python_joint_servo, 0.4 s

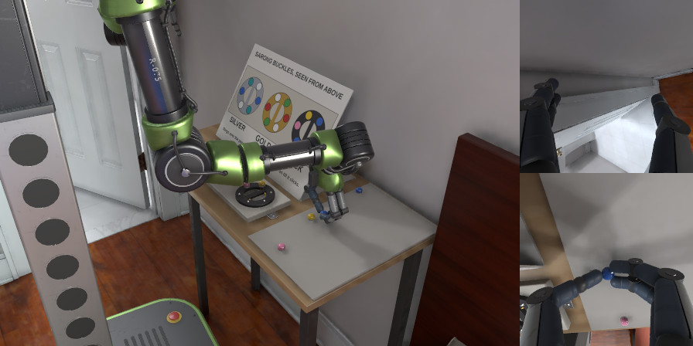R joints 10 0 90 39 -101 78, 453 -219 25, 0 0 -100, 10 -100 0, 9, tips 0 -13 129, 12 12 130, -12 12 130. L joints 57 28 89 9 -107 12, 452 761 259, 41 63 -66, -16 -66 -73, 126, tips 0 75 145, 12 -74 147, -12 -74 147. Torso joints 694. Base. Camera -102 -991 749, 38 75 -54, 89 -45 -1
right.servo_j([0.180, 0.008, 1.579, 0.681, -1.758, 1.367])
right.gripper.move(0.009)
right.move_thumb(0.000, -0.013, 0.129)
right.move_index(0.012, 0.012, 0.130)
right.move_middle(-0.012, 0.012, 0.130)
left.servo_j([0.998, 0.484, 1.547, 0.159, -1.863, 0.214])
left.gripper.move(0.126)
left.move_thumb(0.000, 0.075, 0.145)
left.move_index(0.012, -0.074, 0.147)
left.move_middle(-0.012, -0.074, 0.147)
torso.move(0.694)
base.move(0.000, 0.000, 0.000)

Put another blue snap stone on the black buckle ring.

right.servo_j([-0.011, -0.152, 1.832, 0.704, -1.765, 1.499])
right.gripper.move(0.005)
right.move_thumb(0.000, -0.011, 0.128)
right.move_index(0.012, 0.011, 0.129)
right.move_middle(-0.012, 0.011, 0.129)
